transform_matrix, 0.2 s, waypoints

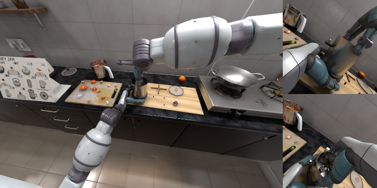R 679 107 162, -1 2 -100, 99 11 -1, 98, tips 21 -1 154, 34 118 155, 9 117 154. L 663 110 41, 55 -78 -31, -83 -54 -14, 118, tips 24 -4 156, 38 -152 142, 7 -132 154. Base. Head 10 47. Camera 212 14 546, 67 12 -73, 17 -99 0
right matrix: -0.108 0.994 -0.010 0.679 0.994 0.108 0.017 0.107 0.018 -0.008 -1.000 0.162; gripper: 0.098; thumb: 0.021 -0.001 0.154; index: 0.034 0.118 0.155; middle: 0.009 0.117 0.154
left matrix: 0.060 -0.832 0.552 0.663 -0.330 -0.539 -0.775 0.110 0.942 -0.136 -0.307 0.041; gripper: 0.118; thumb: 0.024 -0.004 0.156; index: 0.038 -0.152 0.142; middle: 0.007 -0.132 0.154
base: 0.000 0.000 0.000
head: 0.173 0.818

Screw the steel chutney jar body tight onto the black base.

right matrix: 0.347 0.938 -0.002 0.680 0.938 -0.347 0.002 0.106 0.001 -0.003 -1.000 0.160; gripper: 0.084; thumb: 0.023 0.037 0.153; index: 0.033 0.099 0.155; middle: 0.009 0.099 0.153
left matrix: 0.065 -0.831 0.553 0.663 -0.322 -0.542 -0.776 0.111 0.944 -0.128 -0.303 0.040; gripper: 0.104; thumb: 0.021 -0.028 0.155; index: 0.037 -0.152 0.142; middle: 0.007 -0.107 0.155
head: 0.166 0.804
